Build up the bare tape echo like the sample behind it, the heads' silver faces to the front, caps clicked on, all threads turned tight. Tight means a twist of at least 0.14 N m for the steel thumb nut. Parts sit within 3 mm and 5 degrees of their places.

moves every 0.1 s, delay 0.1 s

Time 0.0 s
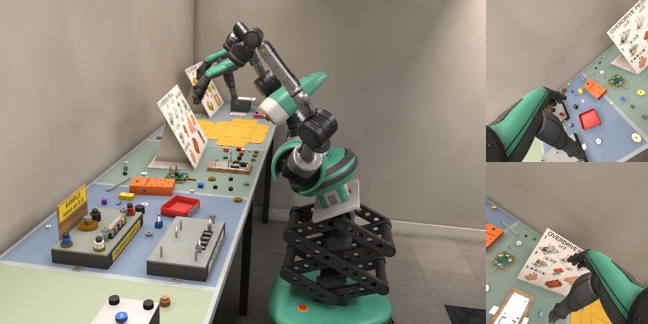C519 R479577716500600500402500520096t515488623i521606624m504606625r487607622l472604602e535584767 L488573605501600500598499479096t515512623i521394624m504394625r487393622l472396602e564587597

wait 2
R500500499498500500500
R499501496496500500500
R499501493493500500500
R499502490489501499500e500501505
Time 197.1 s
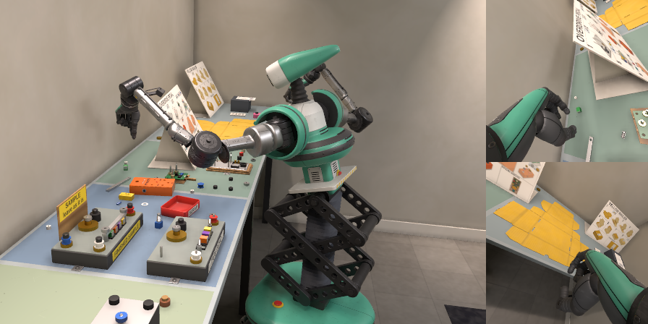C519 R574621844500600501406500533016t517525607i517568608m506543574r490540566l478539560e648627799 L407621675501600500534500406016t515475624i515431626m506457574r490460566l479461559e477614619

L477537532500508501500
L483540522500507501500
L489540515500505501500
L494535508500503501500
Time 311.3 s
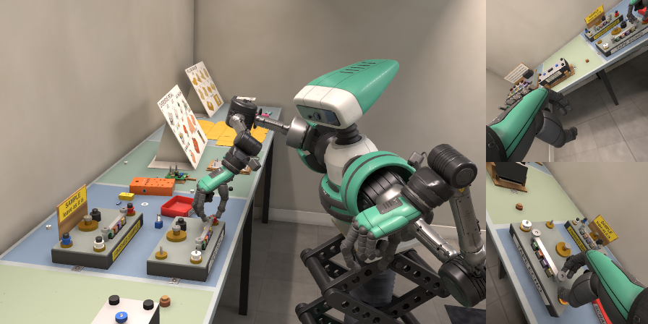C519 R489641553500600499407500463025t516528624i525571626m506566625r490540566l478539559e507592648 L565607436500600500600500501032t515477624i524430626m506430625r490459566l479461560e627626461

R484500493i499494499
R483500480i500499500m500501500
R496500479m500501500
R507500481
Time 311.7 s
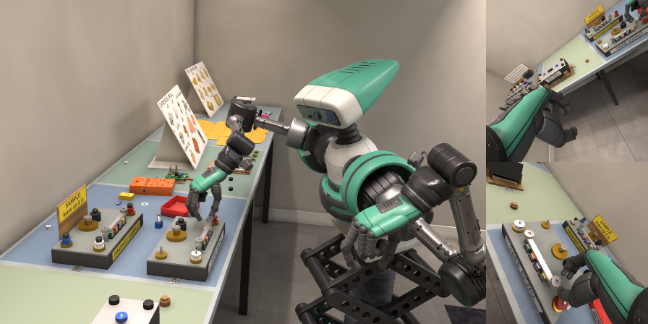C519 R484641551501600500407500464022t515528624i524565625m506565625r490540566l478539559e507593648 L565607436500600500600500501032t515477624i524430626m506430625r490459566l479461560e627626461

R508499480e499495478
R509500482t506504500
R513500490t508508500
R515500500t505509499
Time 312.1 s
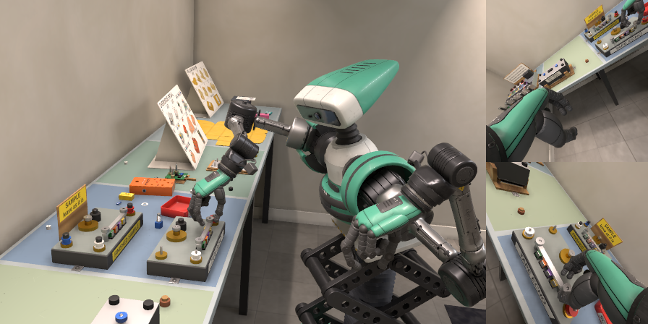C519 R488641544500600500407500463025t514525625i524565625m506565625r490540566l478539559e506592641 L566607436500600500600500501032t515477624i524430626m506430625r490459566l479461560e627626461

R512499508t501502500
R503499515t499499500
R494500524t498498500
R492501529m500496499
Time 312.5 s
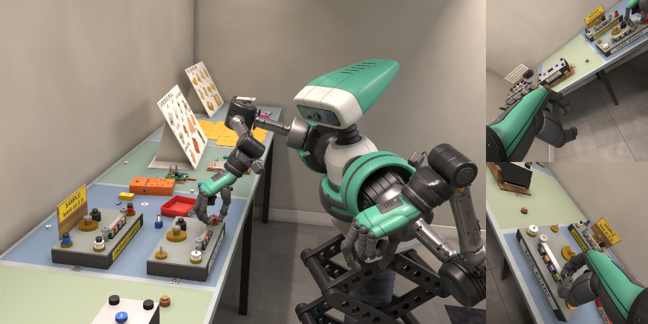C519 R491641547500600499407500463024t516529624i524565625m507570626r490540566l478539559e506591642 L566607436500600500600500501032t515477624i524430626m506430625r490459566l479461560e627626461

R496500527m500494499
R500500520i498494499m500498500
Ri499494499
Ri500498500m500501500
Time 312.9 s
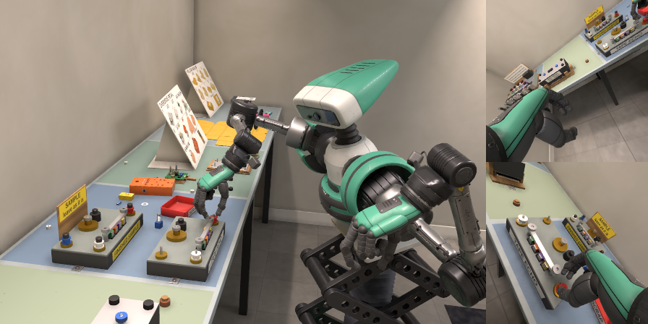C519 R489641557500600499407500464022t515528624i524565625m506565625r490540566l478539559e508593652 L565606436500600500600500501032t515477624i524430626m506430625r490459566l479461560e627626461

Ri501500500
Ri500501500
hold
hold
R488500490e499496490
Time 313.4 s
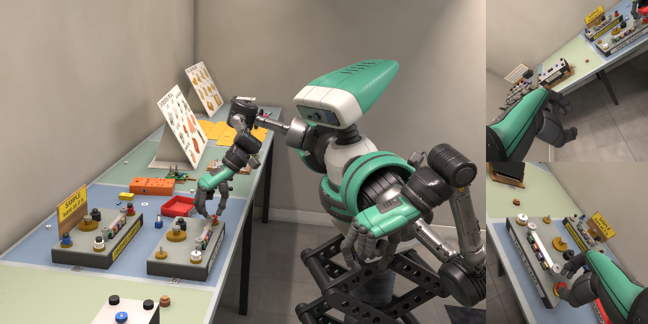C519 R489641557500600499407500463022t515528624i524565625m507566625r490540566l478539559e508593653 L565607436500600500600500501032t515477624i524430626m506430625r490459566l479461560e627626461

R479500480e497497480
R487499477
R504500480
R509499481
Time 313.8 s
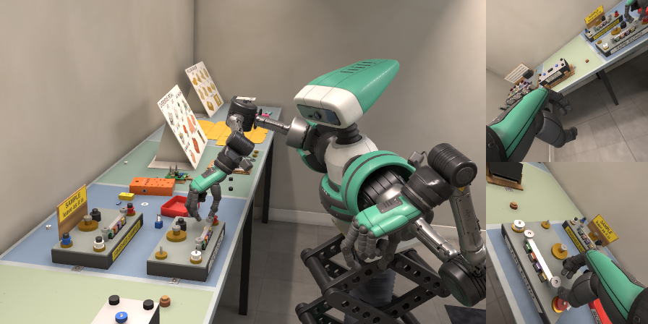C519 R484641551501600500407501464022t515528624i524565625m507566625r490540566l478539559e507592647 L565607436500600500600500501032t515477624i524430626m506430625r490459566l479461560e627626461

R508499480
R510499485t508505500
R514500495t507509499
R513500505t503505500
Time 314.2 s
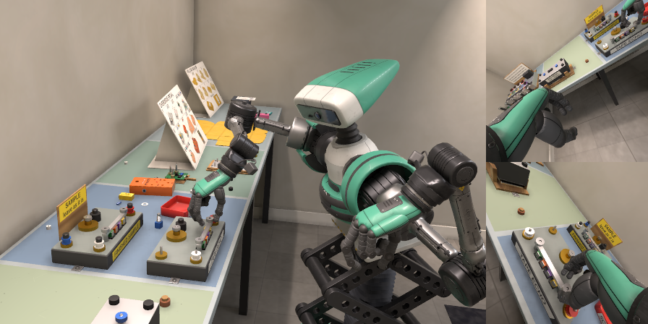C519 R488641544500600500407500463026t514525625i524565625m507566625r490540566l478539559e506592640 L566607436500600500600500501032t515477624i524430626m506430625r490459566l479461560e627626461

R508499511t499501500
R499500520t498499500
R492501527e503501528
R493501529m499494498e504501529
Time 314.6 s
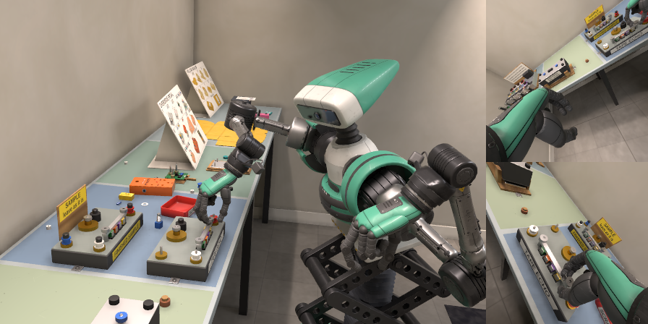C519 R491641547500600499407500463024t516529624i524565625m507570627r490540566l478539559e506592643 L566607436500600500600500501032t515477624i524430626m506430625r490459566l479461560e627626461

R496500523e504499521
R490499504i499494499m500499500
R481500485
R488500477i500499500
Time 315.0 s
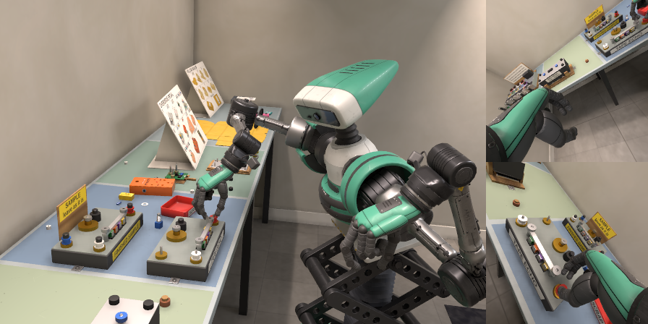C519 R488641556500600499407500464022t515529624i524566625m506565625r490540566l478539559e508592651 L565606437500600500600500501032t515477624i524430626m506430625r490459566l479461560e627626461

R503500480
R509499482
R508499480t506501500
R510499485t508505500
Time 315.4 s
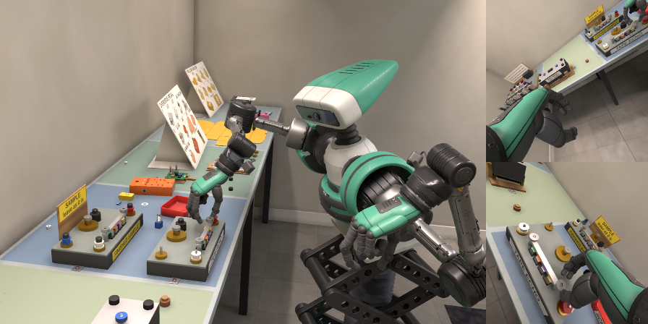C519 R486641548501600500407500463026t509524624i524565625m507565625r490540566l478539559e506593644 L565606436500600500600500501032t515477624i524430626m506430625r490459566l479461560e627626461

R514500494t508508500
R514500505t503505500e501496504
R509500511t499501500i500499500e502495508
R499500520
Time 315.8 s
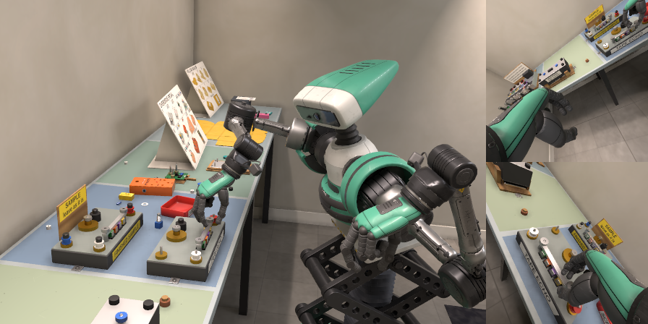C519 R491641544500600500407500463021t517529625i524566626m507565625r490540566l478539559e506592640 L565607436500600500600500501032t515477624i524430626m506430625r490459566l479461560e627627461

R492500526t498499500
R493501522
R497501512i499497499m499496499
Rm500499500
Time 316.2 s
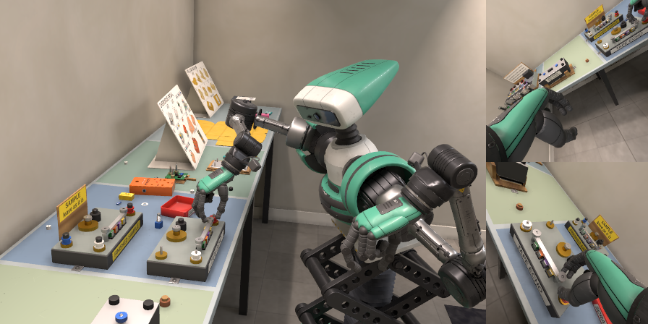C519 R489641552500600499407500463024t515529625i525570627m507566626r490540566l478539559e507592648 L565607436500600500600500501032t515477624i524430626m506430625r490459566l479461560e627626461

R501500501i499493498
Rm500501500
R502499504i499493498
R503499511i499493498
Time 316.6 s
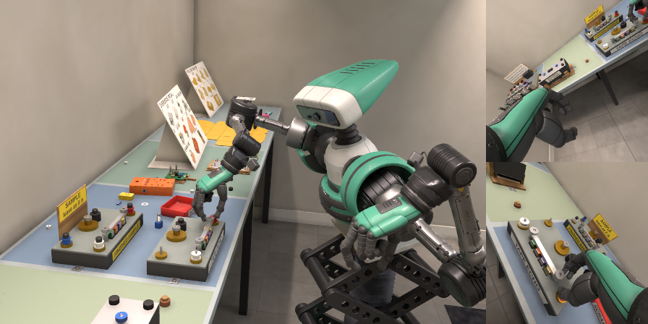C519 R489641553500600499407500464023t515528625i524568626m506565625r490540566l478539559e507592649 L565607436500600500600500501032t515477624i524430626m506430625r490459566l479461560e627626461

R496499507
R484500492i500494499
R483500480i501501501
R496501479i501503501
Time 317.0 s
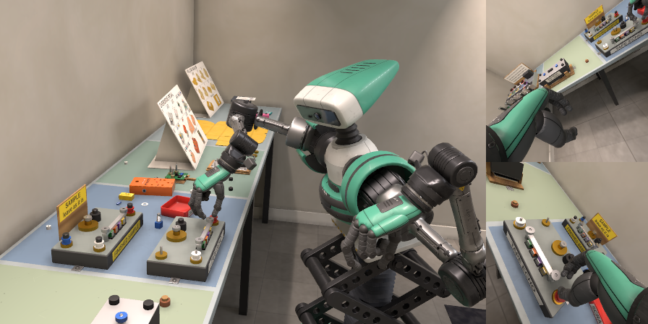C519 R485641553500600499407500464020t515528625i523561624m506566625r490540566l478539559e507593650 L566606436500600500600500501032t515477624i524430626m506430625r490459566l479461560e627626461

R507500481i500504501e499494482
R508499480e499495480
R509498482t507504500
R513499489t509508499
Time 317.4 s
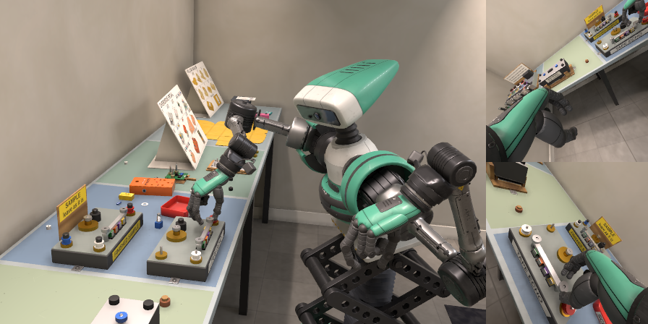C519 R487641546501600500407501463030t508521625i523565625m506566625r490540566l478539559e506592643 L566606437500600500600500501032t515477624i524430626m506430625r490459566l479461560e627626461

R514499500t507509498
R512500508t501502499
R505500515t499499500
R495500524t498498501i500498500
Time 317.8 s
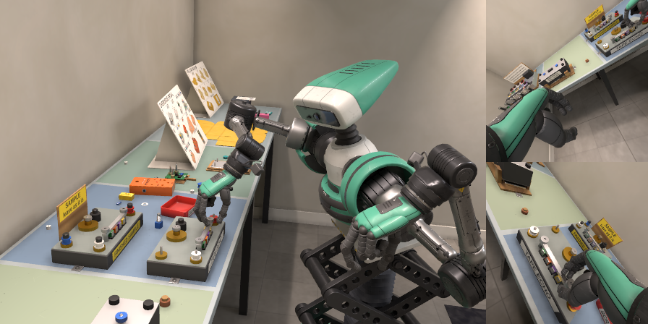C519 R491641546500600499407500463022t517530624i523566625m506567626r490540566l478539559e506592641 L566607436500600500600500501032t515477624i524430626m506430625r490459566l479461560e627626461

R492501529m500496499
R496501527i500499500m500494498
R494500514i499494499m500498500e503498512
R484499493i499494499
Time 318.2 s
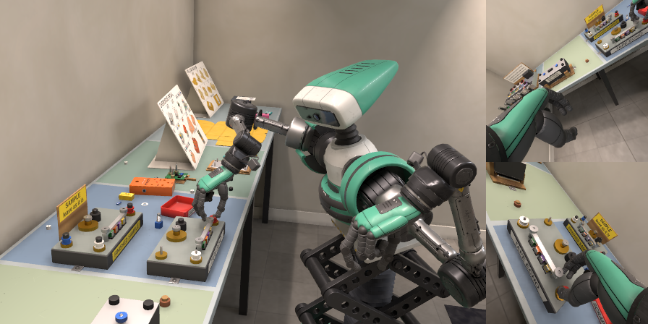C519 R489642555500600499407500463023t516528625i524568626m507565625r490540566l478539559e507593650 L565607436500600500600500501032t515477624i524430626m506430625r490459566l479461560e627627461

R482499480i500498499m500501500
R496501479i500500499
R509500485i500501500
R515499489
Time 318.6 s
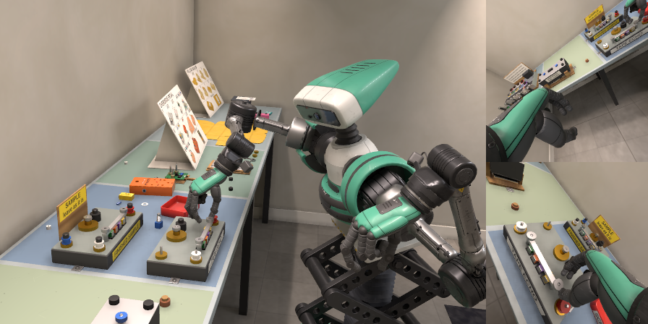C519 R485642550501600500407501464022t511527624i524564625m506565625r490540566l478539559e507593646 L565607436500600500600500501032t515477624i524430626m506430625r490459566l479461560e627626461

R512499494t507501500
R505500501t506503499
R499500506
Rt499500500
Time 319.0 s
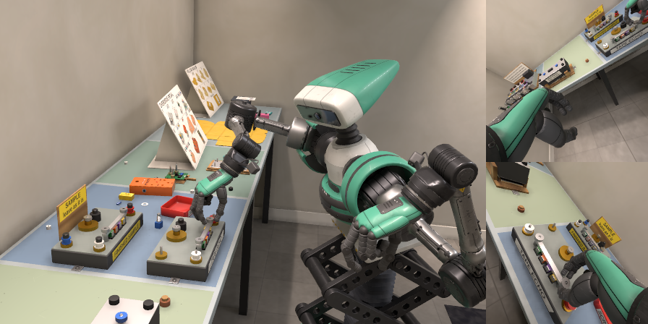C519 R488641548500600500407500463022t516529624i523565625m507565625r490540566l478539559e506592644 L566607436500600500600500501032t515477624i524430626m506430625r490459566l479461560e627626461

hold
hold
hold
Rt500503500i500497500m500498500
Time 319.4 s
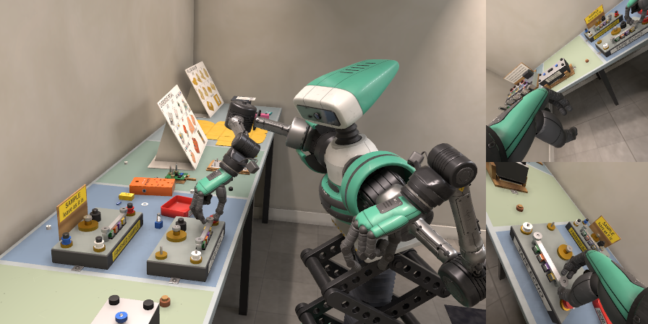C519 R488641549500600499407500463022t515528624i523565625m507565625r490540566l478539559e506593645 L566607436500600500600500501032t515477624i524430626m506430625r490459566l479461560e627626461

Rt500505500i500495500m500495500
Rt500505500i500495500
Rt500499500i500495500m500495500
Rt500499499i500500499m500495500
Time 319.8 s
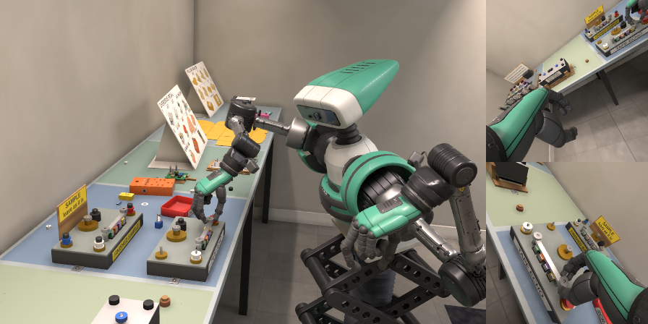C519 R488641549500600499407500463016t515530625i524562626m507561625r490540566l478539559e506593645 L566607436500600500600500501032t515477624i524430626m506430625r490459566l479461560e627626461

Ri500500499m500495500
Rt501506499i500496499m500499499
Rt501516496i499491498m499496497r500500497l501501498
R501500500500502500500t502517496m499495497
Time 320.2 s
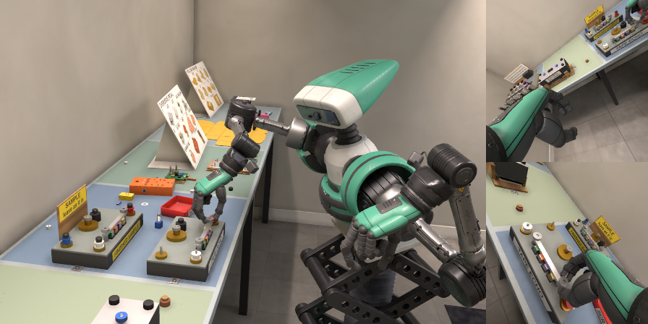C519 R488641549500600499407500464015t515529624i524561625m507559625r490540566l478539559e506593645 L565607436500600500600500501032t515477624i524430626m506430625r490459566l479461560e627626461

R501500500500515500500t502518495i498491497m499493497r500500497l501501497
R500500500500530500500t502518495i498490497m500493497r500500497e500492473
R500500499500539500500t503519494i498489497m500492497r500500497l500500498
R500499499501541500500t505521493i498488496m500491496r500500497l500500498
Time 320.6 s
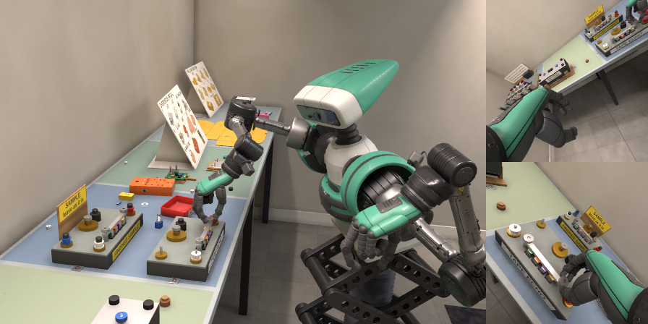C519 R488642549500600499401500489012t512532624i524560625m506558625r490540562l479540556e506591640 L566607436500600500600500501032t515477624i524430626m506430625r490459566l479461560e627626461

R500499500501541500500t508523491i497487495m500490495r500500497l500500498e504494461
R500499500501541500500t510525491l500501498e509484462
R499499500500541500500m499490495r500501497l500501498e514475462
R499498500500539500500t512524491i497487495l500501498e516476466 Le500499500
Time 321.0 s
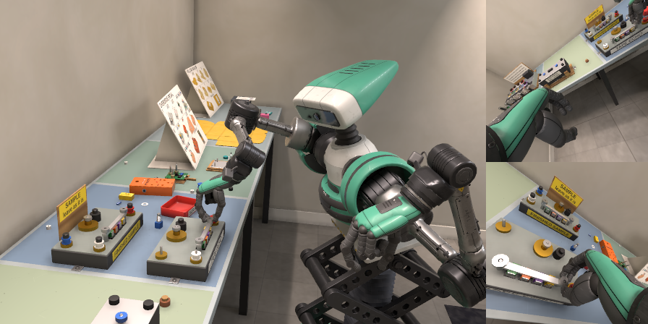C519 R488642549501600500410501543010t509533624i524558625m507558624r490540559l478541554e507588626 L565607436500600500600500501032t515477624i524430626m506430625r490459566l479461560e627627461

R499498500500526500500
Rt514525491r500501498l500501498
hold
hold
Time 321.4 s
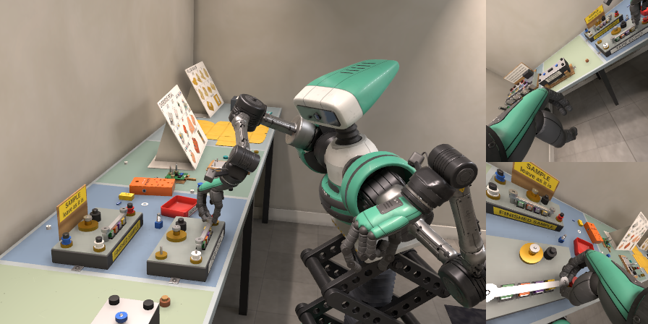C519 R488642549501600499426501567011t512532624i525558625m506558624r490541557l478542551e511582616 L566607436500600500600500501032t515477624i524430626m506430625r490459566l479461560e627626461

Rr499502499
Rt505513496i498494498m500495498r500501500
Rt499500500i500499500m500499500r500499500
Rt500499500i500501500m500501500r500499501
Rt500499500i500502500m500502500
Rt501499500i500503500m500502500
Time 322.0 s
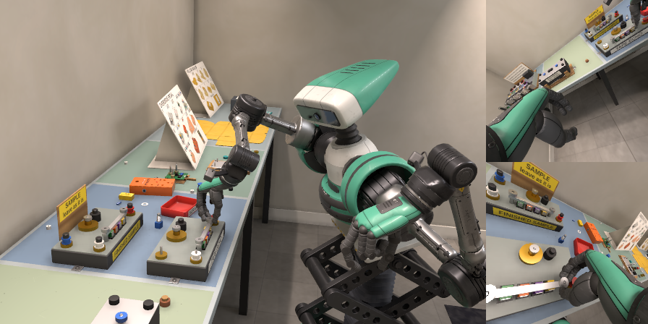C519 R488641549500600499426501567015t512529625i525559625m506559625r490542556l478542551e511582616 L565607436500600500600500501032t515477624i524430626m506430625r490459566l479461560e627626461

Rt501499500i500503500m500503500
Rt502496499i500507500m500506500r500499502l500500502
Rt502496499i499506500m500506500r500499506l501498505
Rt502498500l500498503
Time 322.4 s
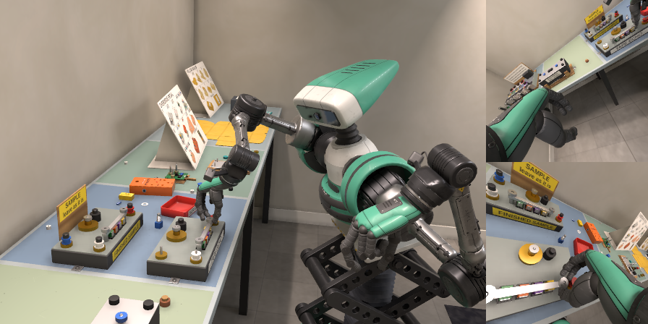C519 R488641549500600499426501567022t513526624i525564625m506564625r490541558l478542552e511582617 L565607436500600500600500501032t515477624i524430626m506430625r490459566l479461560e627626461

Rt501500500i499502500m501502500l501498505
R500500500500489500500r500500502l500500503e500495507
R500500500500469500500r500500502
R501499500500453500500r500500502l500500502
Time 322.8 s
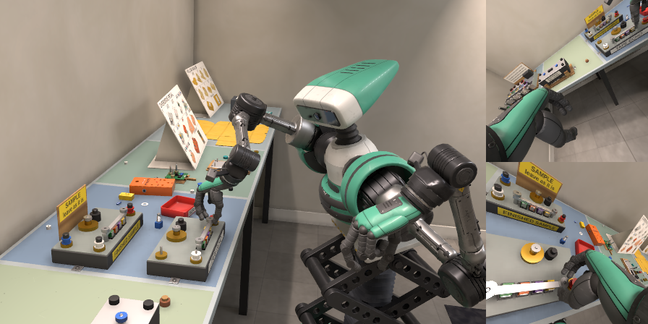C519 R488642549500600500420501560026t515525624i524567625m506567625r490541563l478540557e511582617 L565607436500600500600500501032t515477624i524430626m506430625r490459566l479461560e627626461

R501499501499447500500t500501500r500500502e495495547
R501499501499446500500r500500502
R500500500499446501500l501500501
R500500500499457501500
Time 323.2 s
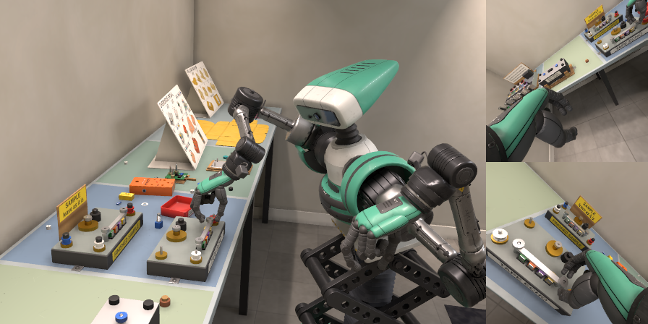C519 R488641549501600500400501492026t515526624i524567625m507567625r490540565l478540559e510580634 L566607436500600500600500501032t515477624i524430626m506430625r490459566l479461560e627626461

R500501500500477500500l500499501
hold
hold
hold
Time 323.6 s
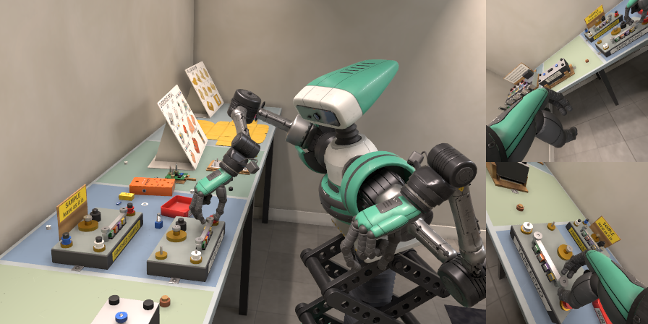C519 R488641549500600500407500463026t515526624i524567625m507567625r490541566l478539560e509583644 L565607436500600500600500501032t515477624i524430626m506430625r490459566l479461560e627626461

hold
R500500501
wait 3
R500500501
hold
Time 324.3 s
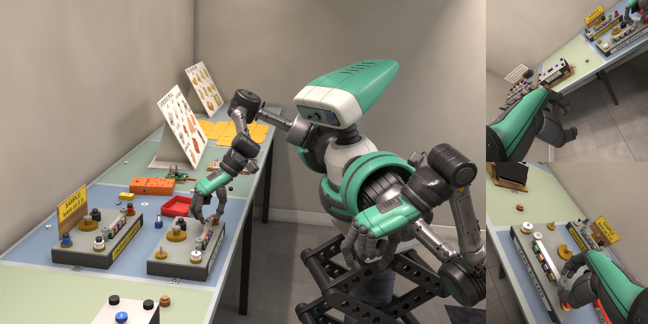C519 R488642549500600500407500464026t515526624i524567625m507567625r490541566l478539560e509583644 L565607436500600500600500501032t515477624i524430626m506430625r490459566l479461560e627626461

hold
hold
R500500500
R500501501
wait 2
R500499500
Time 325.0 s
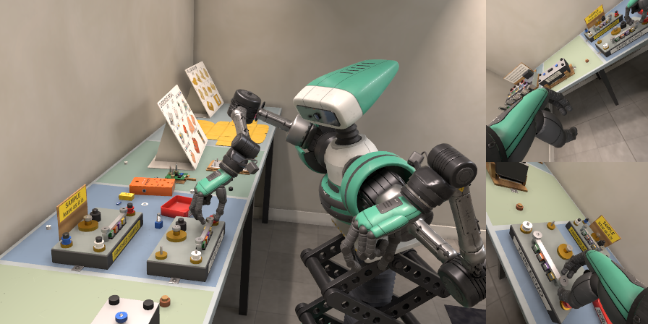C519 R488642549500600500407500464026t515526624i524567625m507567625r490541566l478539560e509584644 L566607436500600500600500501032t515477624i524430626m506430625r490459566l479461560e627626461

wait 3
Rt500502500i500497500m500498500
Rt500504500i500495500m500496500
Ri500495500
Rt500504500i500495500m500496500
Rt500499500i500495500m500496500
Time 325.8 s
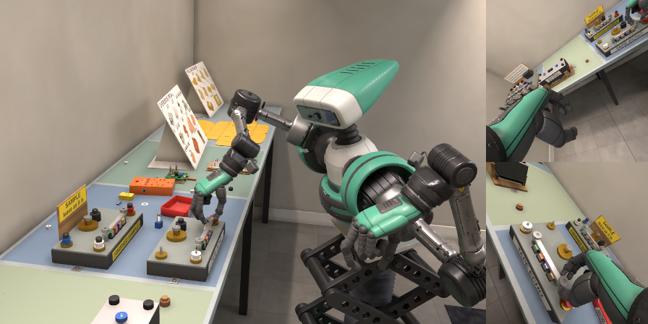C519 R488642549500600500407500464019t515529624i524563626m507563625r490541566l478539560e509584644 L566607436500600500600500501032t515477624i524430626m506430625r490459566l479461560e627626461

Ri500499499m500496500
Ri500500499m500496500
Rm500496500
Rm500496500
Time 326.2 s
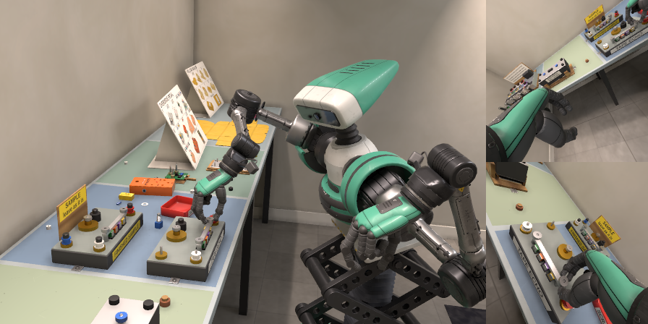C519 R488642549500600500407500464017t515528624i524562625m507558625r490541566l478539560e509584644 L565607436500600500600500501032t515477624i524430626m506430625r490459566l479461560e627626461

Rt501504500i499499500m500499500
Rt501511498i499496499m499497498r500500498l501501498
Rt501512497i499495498m499496497r500500497l501501497
R500500500500503500500t501512496i499494498m499495497
R500500500500516500500t502513496i499493498m500495498r500500497l501500497e502491487
R500499500500530500500t502515495i498492497m500494497r500500497
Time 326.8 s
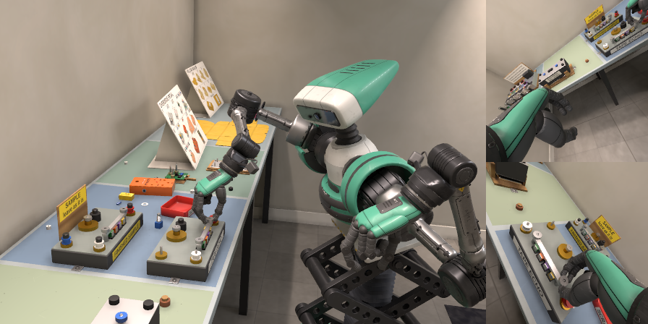C519 R488642549500600500406500465013t514531624i524562625m506557624r490541563l479540557e509584644 L566607436500600500600500501032t515477624i524430626m506430625r490459566l479461560e627626461

R500499500500538501500t503516495i498491497l500500498
R499499499500540500500r500500497l500500498
R499499499500541500500t505519494i499491497m500493497l500500498e504497462
R500499499500541500500t507521492i499491497r500501497l500501498
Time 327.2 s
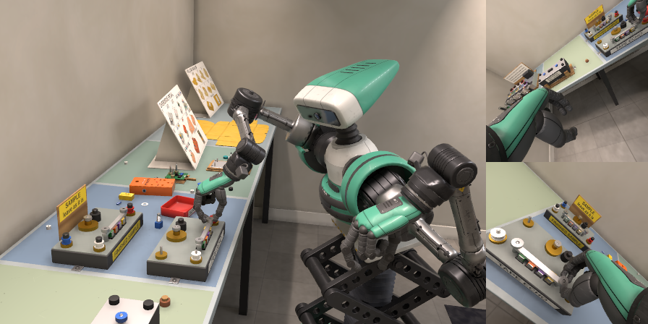C519 R488642550500600499400500510011t512532623i523560624m506556624r490540560l479540555e509581633 L566607436500600500600500501032t515477624i524430626m506430625r490459566l479461560e627626461

R500498499501541500500t509522492i498491497m500493497l500501498
R499499499501538500500t510523492i498489497m499493497r500501498l500501498e507502466
R499498499500525500500t512522493m499492497
R498498498500511501500t514521493i498488496r499501499l500501499
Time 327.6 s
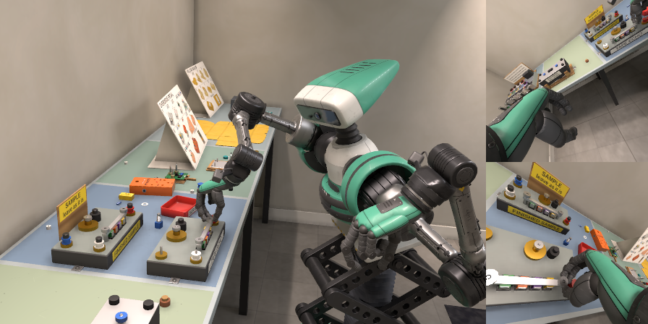C519 R488642550501600500420500560007t508535622i523559624m506554623r490541558l479541552e511581619 L566607436500600500600500501032t515477624i524430626m506430625r490459566l479461560e627626461

hold
Rt515520493i497487495m500497499r499501499
hold
R497499498t508510497i499493497m500499499
R498499499t500500499i501500500m500500499
R498498498499492500500t500499500i500501500m500501500
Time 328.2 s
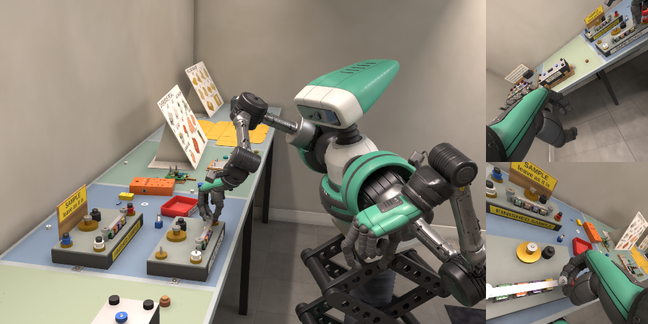C519 R489642550500600501426499568004t508536623i524559625m505550623r489542556l478542551e512581616 L566606436500600500600500501032t515477624i524430626m506430625r490459566l479461560e627626461

R498498496499477500500t500499500i500502500m500502500e499492517
R499497496499464500500t501498500i499502500m500503500e498490527
R499498496500459500500t501498500i500502500m500503500e497493531
R500499497500458500500t504493501i500507500m500511501r500499504l501498502e496497536
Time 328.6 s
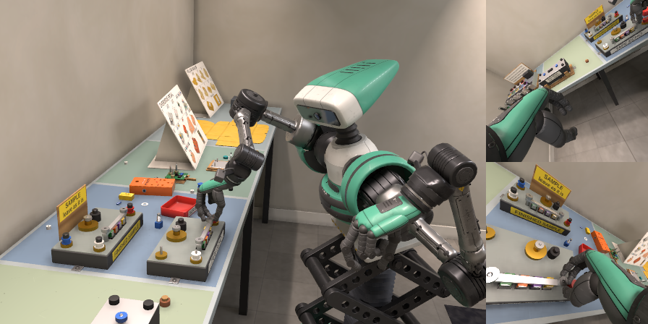C519 R488642550500600500412500547010t506533623i524562625m505554623r489542556l478542551e511579622 L566606436500600500600500501032t515477624i524430626m506430625r490459566l479461560e627626461

R500499498500458500500t507492501i500507500m501514501l501498503
R501499499499467500500t506494501i500504500m501515502r501497505l501498506
R501501500500482500500t504498501m501507501r500499505
Rm501500501r500500504
